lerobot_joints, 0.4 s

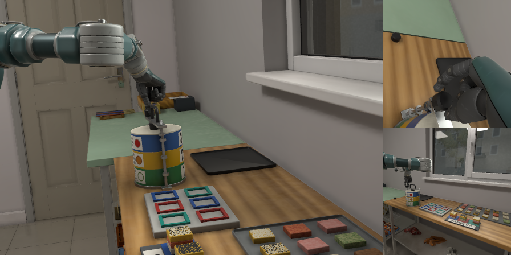R joints 73 83 -78 125 64 -56 38, 472 -272 1051, 0 0 -100, 98 20 0, 6, tips -3 32 125, 33 61 125, 7 45 69, -10 41 63, -22 41 56. Torso joints 779. Base. Camera -594 -1382 1272, 74 65 -18, 65 -76 -7
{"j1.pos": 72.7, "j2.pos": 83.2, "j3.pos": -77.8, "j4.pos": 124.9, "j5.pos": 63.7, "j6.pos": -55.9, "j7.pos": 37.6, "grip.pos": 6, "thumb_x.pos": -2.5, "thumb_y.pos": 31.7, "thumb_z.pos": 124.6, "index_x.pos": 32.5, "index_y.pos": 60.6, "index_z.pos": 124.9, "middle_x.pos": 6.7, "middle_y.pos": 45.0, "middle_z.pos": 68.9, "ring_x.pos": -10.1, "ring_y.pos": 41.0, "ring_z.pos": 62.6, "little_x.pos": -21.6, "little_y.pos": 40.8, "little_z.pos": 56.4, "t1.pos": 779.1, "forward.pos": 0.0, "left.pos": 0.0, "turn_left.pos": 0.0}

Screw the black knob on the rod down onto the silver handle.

{"j1.pos": 72.6, "j2.pos": 83.1, "j3.pos": -77.8, "j4.pos": 124.9, "j5.pos": 63.7, "j6.pos": -55.9, "j7.pos": 37.6, "grip.pos": 0, "thumb_x.pos": 9.7, "thumb_y.pos": 40.1, "thumb_z.pos": 124.1, "index_x.pos": 24.8, "index_y.pos": 51.2, "index_z.pos": 122.5, "middle_x.pos": 6.7, "middle_y.pos": 45.0, "middle_z.pos": 68.2, "ring_x.pos": -10.2, "ring_y.pos": 41.0, "ring_z.pos": 62.2, "little_x.pos": -21.5, "little_y.pos": 40.9, "little_z.pos": 55.8, "t1.pos": 779.1, "forward.pos": 0.0, "left.pos": 0.0, "turn_left.pos": 0.0}
